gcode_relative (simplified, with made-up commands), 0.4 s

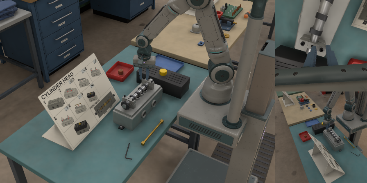R 433 107 158, 0 0 -100, 91 41 0, 22. Camera -288 1296 1144, 42 -66 -61, -84 -54 0

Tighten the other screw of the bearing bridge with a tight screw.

G91 G1 X0.2 Y-1.5 Z1.8 A-0.1 B0.1 C50.9 S22.4
